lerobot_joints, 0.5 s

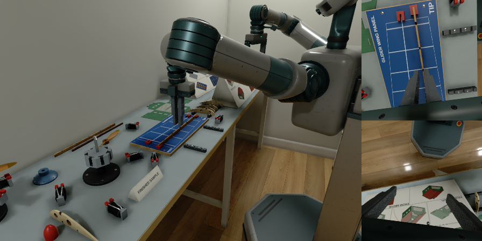R joints 112 31 -79 119 -62 100 -88, 443 -100 189, 0 0 -100, 0 100 0, 128. L joints -14 112 14 126 106 -77 149, 418 450 51, 0 0 -100, -94 -34 0, 13. Torso joints 511. Base. Camera -237 1002 433, 69 -60 -40, -66 -75 -2
{"right_j1.pos": 112.3, "right_j2.pos": 30.8, "right_j3.pos": -78.9, "right_j4.pos": 118.6, "right_j5.pos": -62.0, "right_j6.pos": 99.6, "right_j7.pos": -87.8, "right_grip.pos": 100, "left_j1.pos": -13.7, "left_j2.pos": 111.6, "left_j3.pos": 13.6, "left_j4.pos": 126.3, "left_j5.pos": 106.4, "left_j6.pos": -76.7, "left_j7.pos": 149.4, "left_grip.pos": 10, "t1.pos": 510.6, "forward.pos": 0.0, "left.pos": 0.0, "turn_left.pos": 0.0}

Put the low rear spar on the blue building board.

{"right_j1.pos": 112.3, "right_j2.pos": 30.8, "right_j3.pos": -78.9, "right_j4.pos": 118.7, "right_j5.pos": -62.0, "right_j6.pos": 99.6, "right_j7.pos": -87.8, "right_grip.pos": 100, "left_j1.pos": -4.8, "left_j2.pos": 104.7, "left_j3.pos": 9.2, "left_j4.pos": 111.5, "left_j5.pos": 101.6, "left_j6.pos": -84.5, "left_j7.pos": 133.1, "left_grip.pos": 10, "t1.pos": 510.9, "forward.pos": 0.0, "left.pos": 0.0, "turn_left.pos": 0.0}
